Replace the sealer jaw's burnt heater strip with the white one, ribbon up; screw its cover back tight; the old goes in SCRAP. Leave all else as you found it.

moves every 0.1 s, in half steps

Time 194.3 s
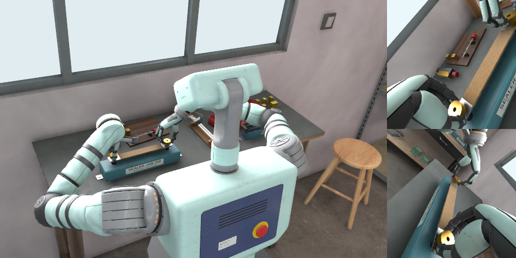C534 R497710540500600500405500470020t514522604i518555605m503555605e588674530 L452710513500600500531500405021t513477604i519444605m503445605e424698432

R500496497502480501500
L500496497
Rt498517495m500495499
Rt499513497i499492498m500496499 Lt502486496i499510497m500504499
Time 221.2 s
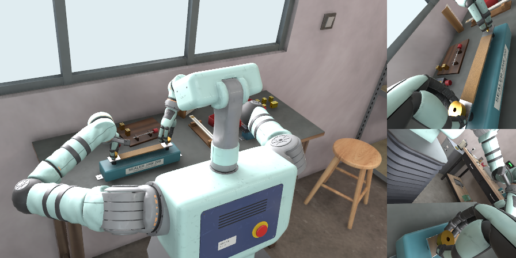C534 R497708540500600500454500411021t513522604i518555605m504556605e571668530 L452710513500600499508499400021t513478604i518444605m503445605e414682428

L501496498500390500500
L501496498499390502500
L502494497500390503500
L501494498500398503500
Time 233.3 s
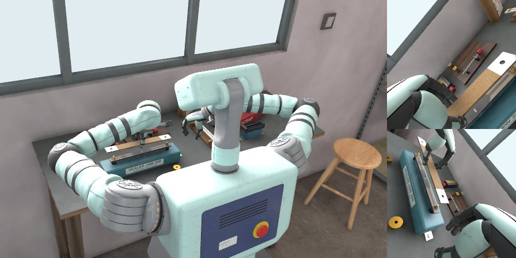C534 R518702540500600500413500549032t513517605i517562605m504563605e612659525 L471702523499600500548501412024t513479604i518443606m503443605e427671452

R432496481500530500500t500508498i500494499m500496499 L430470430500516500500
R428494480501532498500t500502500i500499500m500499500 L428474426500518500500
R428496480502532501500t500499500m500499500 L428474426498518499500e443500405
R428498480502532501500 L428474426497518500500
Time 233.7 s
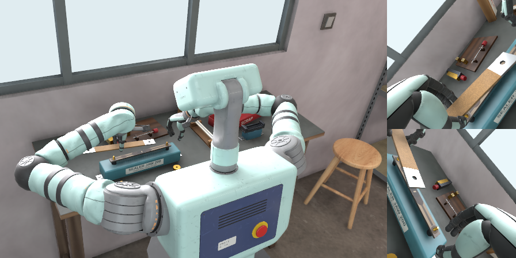C534 R503702536500600500427501568027t513521604i517559605m504560605e594660531 L455697508500600501536501407024t513479604i518443606m503443605e413669433

R430498481502532501500 L429474427499518502500
R430498481500530500500 L429476427500518500500
R430500477500526500500 L428476426498518499500
R434504475502522501500 L429476427497518500500
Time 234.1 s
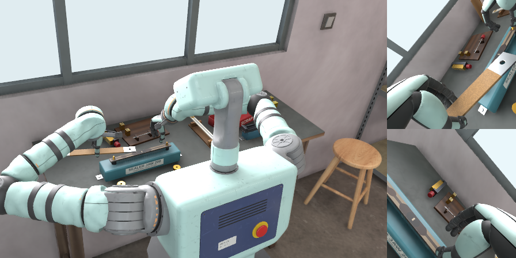C534 R487703532501600500444501583028t513519605i517560605m504560605e573659531 L439692492500600501523501403024t513479604i518443606m503443605e404666409

R444508472502514501500 L433474429499516502500e493476394
R455510473 L438476436500514500500
R468510479 L453480449500512500500
R481506486 L468484465499510502500
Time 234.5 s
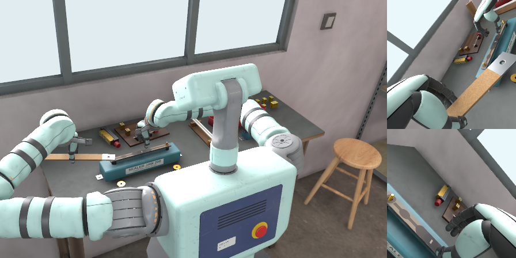C534 R475706527501600500449500586028t513519605i517560605m504560605e560660529 L426688478500600501512501401024t513479604i518443606m503443605e404659387

R493502493 L486490482
hold
hold
hold
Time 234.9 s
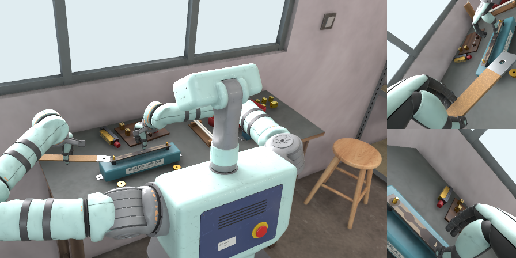C534 R474706526501600500449500586028t513519605i517560605m504560605e558661528 L424687476499600500509500400024t513479604i518443606m503443605e405657383

hold
hold
L504498498
R504496501 L506498499
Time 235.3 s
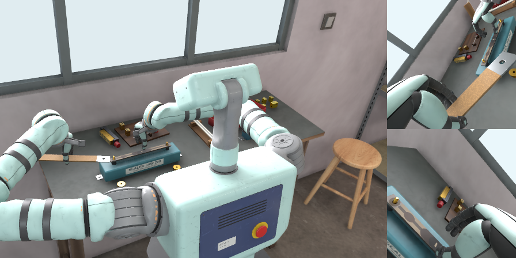C534 R474706526501600500449500586028t513519605i517560605m504560605e558661528 L423687476499600500510500400024t513479604i518443606m503443605e405657383

hold
hold
hold
R502512497
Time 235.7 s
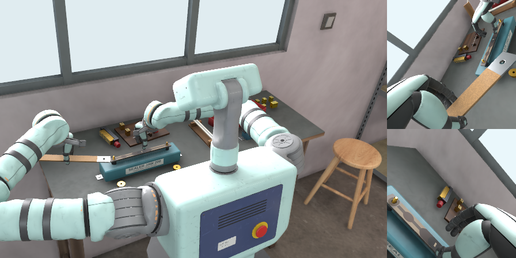C534 R474706527501600500449500586028t513519605i517560605m504560605e558661528 L424687476499600500510500400024t513479604i518443606m503443605e405657384

R502526497
R503530500
R504528501
R503522500
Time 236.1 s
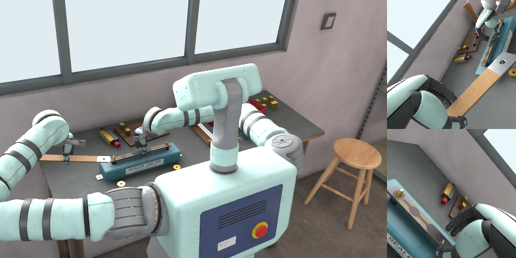C534 R474713526501600500449500586028t513519605i517560605m504560605e558665528 L424687476499600500510500400024t513479604i518443606m503443605e405657384

R503516500
R504506498
R504500498
hold
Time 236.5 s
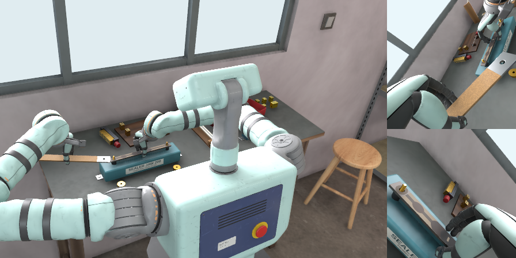C534 R474715526501600500449500586028t513519605i517560605m504560605e558666528 L424687476499600500510500400024t513479604i518443606m503443605e405657384

hold
Rt500503500i500497500m500498500
Rt500505500i500495500m500495500
Rt500505500i500495500
Rt500505500i500494500m500495500
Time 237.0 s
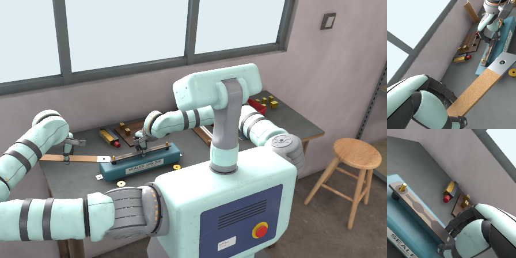C534 R474715526501600500449500586019t513523605i517555605m504556605e558667528 L424687476499600500510500400024t513479604i518443606m503443605e405657384

Rt500504500i500494500m500495500
Rt500504500i500494500m500495500
Rt500499500i500499500m500498500
Rt500505498i500496498
Rt501510497i500493498m500498499
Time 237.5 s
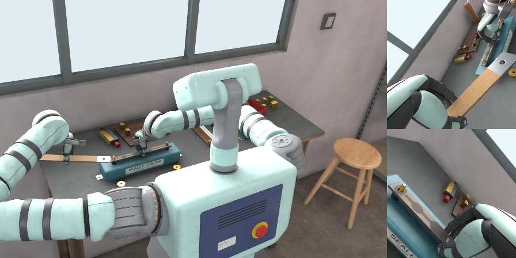C534 R474715526501600500449500586015t513524605i518552606m504553606e558666528 L424687476499600500510500400024t513479604i518443606m503443605e405657384

Rt501514496i500491497m500497498
hold
Rm500496498
Ri499491497
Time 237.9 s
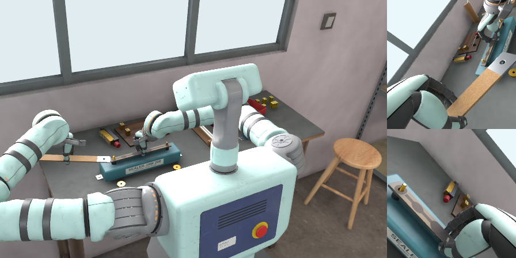C534 R474715526501600500449500586013t513526604i518552606m504553605e558667528 L424687476499600500510500400024t513479604i518443606m503443605e405657384

hold
hold
R503492500
R503488500
R503484500
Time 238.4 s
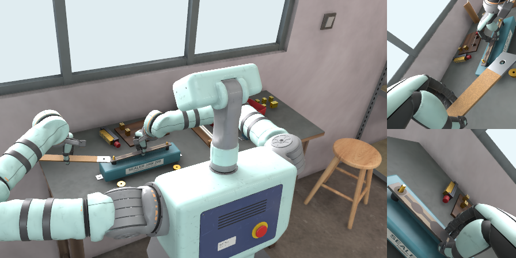C534 R474715526501600500449500586013t513526604i517552606m504552605e558666528 L424687476499600500510500400024t513479604i518443606m503443605e405657384

R503484500
R501486498
R501486498
R504486498
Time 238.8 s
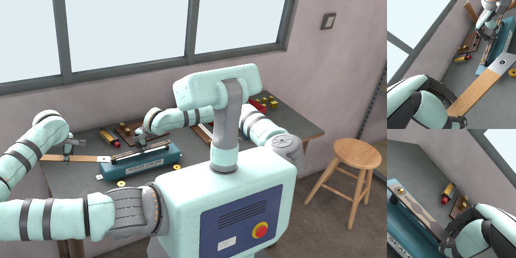C534 R474712526501600500449500586013t513526604i517552606m504552605e558664528 L424687476499600500510500400024t513479604i518443606m503443605e405657384

R504484498
R503482500
R503484500
R503488500
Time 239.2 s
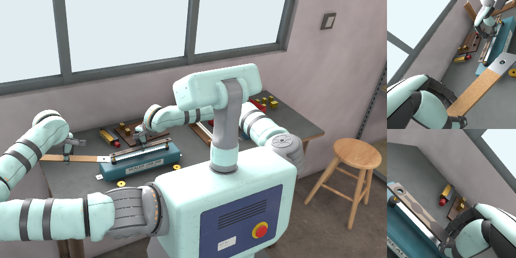C534 R474709526501600500449500586013t513526604i517552606m504552605e558663528 L424687476499600500510500400024t513479604i518443606m503443605e405657384

hold
hold
hold
R506474499
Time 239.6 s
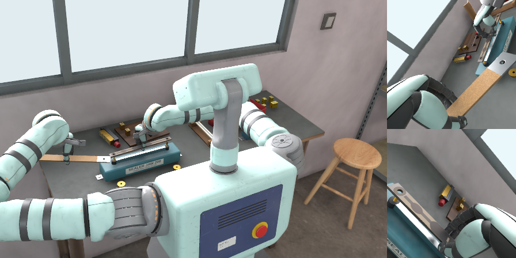C534 R474709527501600500449500586013t513526604i517552606m504552605e558662528 L424687476499600500510500400024t513479604i518443606m503443605e405657384

R510450503
R530438517
R552438535500498500500
R571458549500496500500
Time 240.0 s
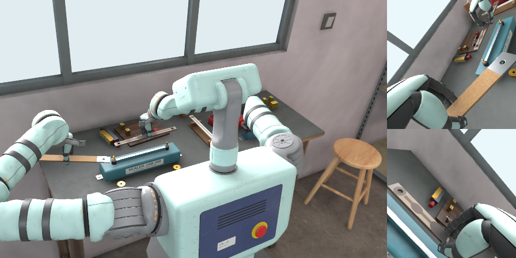C534 R480697531500600500449500586013t513526604i517552606m504552605e565656530 L424687476500600500510500400024t513479604i518443606m503443605e405657384

R584478558500496500500 L504496501500500500500
R589486561500496500500
R587488560498494499500
R587490560498494499500
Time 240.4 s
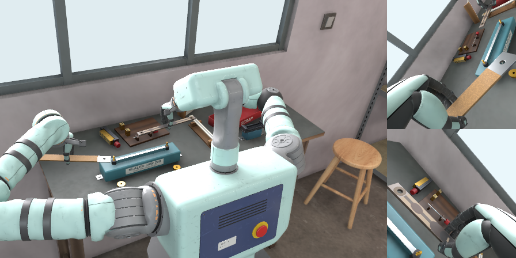C534 R499694544500600500445500584013t513526604i517552606m504552605e586655532 L424687477500600500509500400024t513479604i518443606m503443605e405657384

R587488560500496500500
R587488560500496500500 L502496497
R587488560500496500500
R586488562501496498500
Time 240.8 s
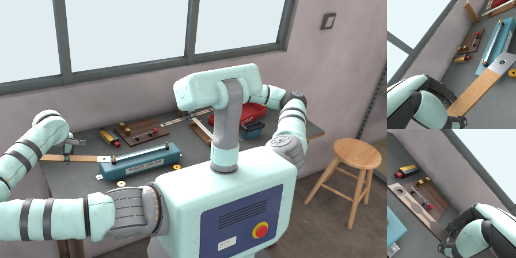C534 R518692558500600500442500582013t513526604i517552606m504552605e605654528 L424687476500600500509500400024t513479604i518443606m503443605e405657383

R584490561501496498500
R586490559500496500500
R586488559500496500500
R586488559501496498500
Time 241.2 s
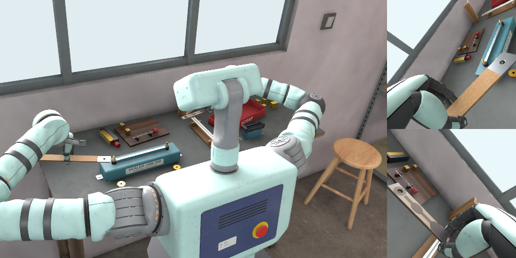C534 R536690571500600499440501580013t513526604i517552606m504552605e618652522 L424687476500600500510500400024t513479604i518443606m503443605e405657383

R587488560501494498500
R586488559
R584488558500496500500
R584490558500496500500
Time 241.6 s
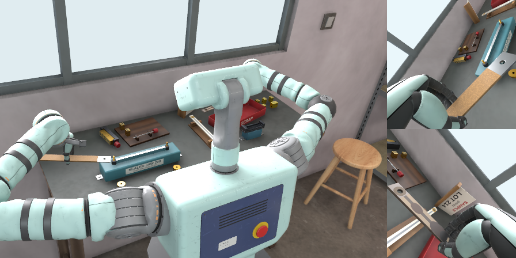C534 R555688585500600499437501577013t513526604i517552606m504552605e625651518 L424687476500600500510500400024t513479604i518443606m503443605e405657384

R577488553503496500500
R561490542503496500500
R542492528
R521496512
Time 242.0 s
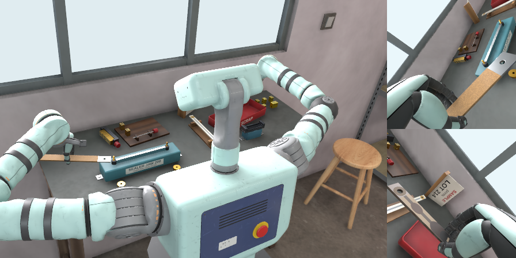C534 R569687595500600500435500576013t513526604i517552606m504552605e626652518 L424687477500600500510500400024t513479604i518443606m503443605e405657384

R506496502
hold
hold
hold
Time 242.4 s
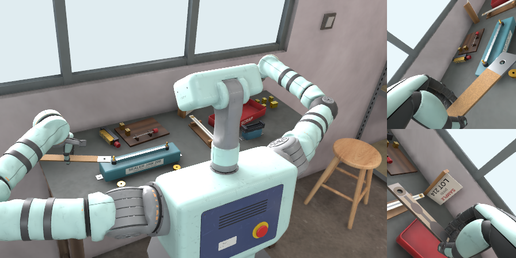C534 R570687595500600500435500576013t513526604i517552606m504552605e626652518 L424687477500600500510500400024t513479604i518443606m503443605e405657384

R500496497500498500500
B502496501
B510487502
R504500501 B519474504
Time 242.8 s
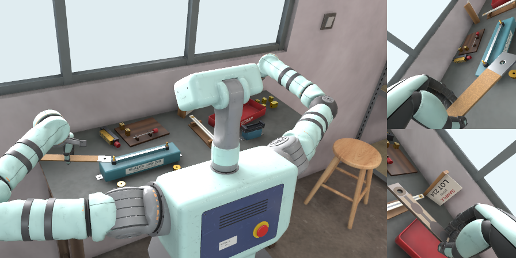C534 R570685597501600501434500575013t513526604i517552606m504552605e626652521 L425687477500600501510501400024t513479604i518443606m503443605e406657386

B525465506
B528461506
B526464505
B519473504
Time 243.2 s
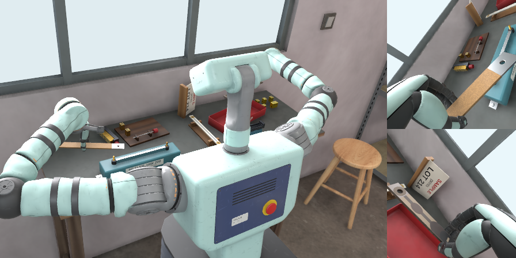C534 R576688618500600499433501574013t513526604i517552606m504552605e633652540 L433687497499600499511500401024t513479604i518443606m503443605e415658402

B510486503
hold
hold
hold
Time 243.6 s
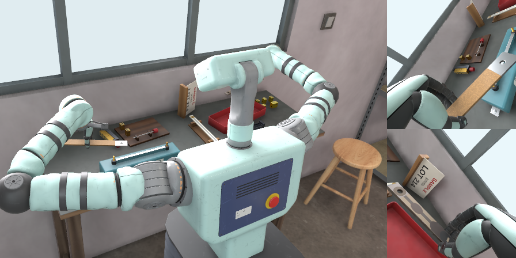C534 R576686619500600501432500573013t513526604i517552606m504552605e635651544 L434687497500600500512500401024t513479604i518443606m503443605e417657403

hold
hold
hold
hold
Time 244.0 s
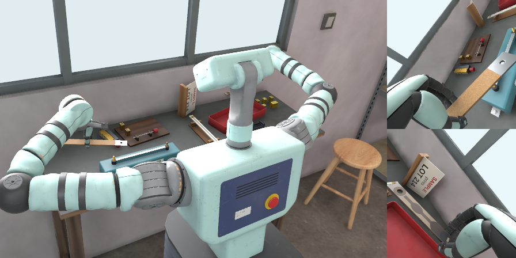C534 R577687621500600500432500574013t513526604i517552606m504552605e634652544 L434687499499600500512500401024t513479604i518443606m503443605e417657405

hold
hold
R498512499
R499534504
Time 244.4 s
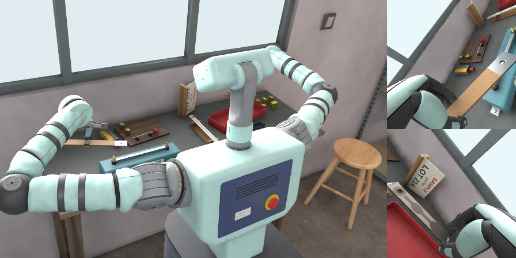C534 R576688620500600500432500574013t513526604i517552606m504552605e634653544 L434687498500600500512500401024t513479604i518443606m503443605e417657405

R500554507
R499564504
R499566504500498500500
R499562504
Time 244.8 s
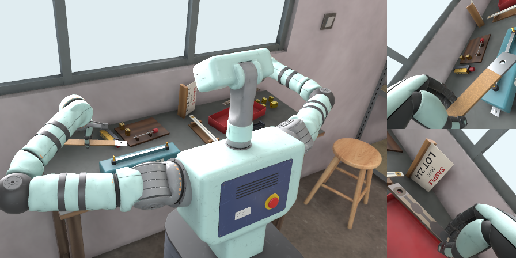C534 R576702622500600500432500573013t513526604i517552606m504552605e633659545 L434687498500600500512500401024t513479604i518443606m503443605e417657405

R499548502
R500532500
R500516500
hold
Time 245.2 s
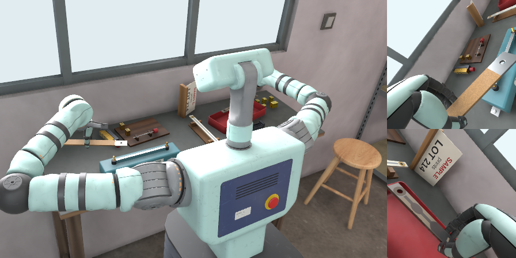C534 R576710623500600500431500573013t513526604i517552606m504552605e632663546 L434687498500600500512500401024t513479604i518443606m503443605e417657405

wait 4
R500496497
hold
hold
R500516497
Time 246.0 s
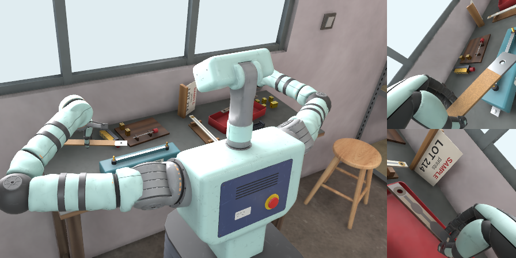C534 R576711623500600500431500573013t513526604i517552606m504552605e632663546 L434687498500600500512500401024t513479604i518443606m503443605e417657405

R501538498
R503550500
R500554500
R501546498
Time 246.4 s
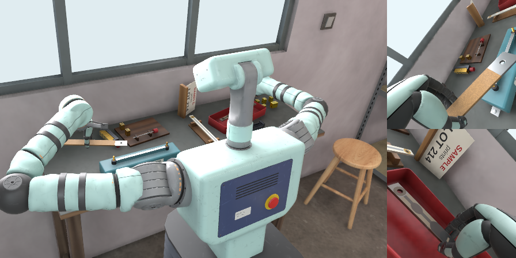C534 R576723623500600500431501573013t513526604i517552606m504552605e631668546 L434687498500600500512500401024t513479604i518443606m503443605e417657405

R501534498
R500524497
R501518496
hold
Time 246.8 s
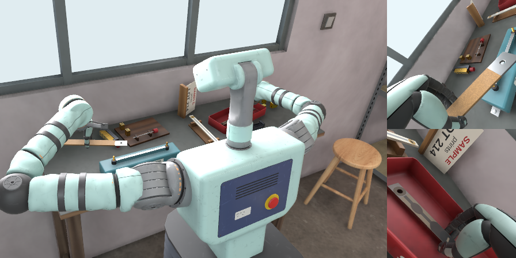C534 R576729623500600500431500573013t513526604i517552605m504552605e630672546 L434687498500600500512500401024t513479604i518443606m503443605e417657405

R501498498
Ri500491497m500497500
hold
Rt501509497i500493497m500498499
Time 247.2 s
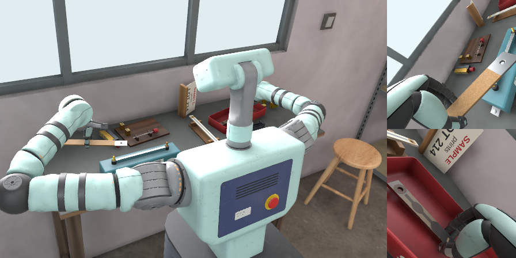C534 R576729623500600500431500573013t512526604i518552605m504553606e630672546 L434687498500600500512500401024t513479604i518443606m503443605e417657405

R500498497500498500500t501503499i500498499m500499499
R500498497500494500500t500499500i499501500m500500499
R501496498500492500500t500499500i499502500m500501499
R501494498502494501500t500499500i500502500m500502500
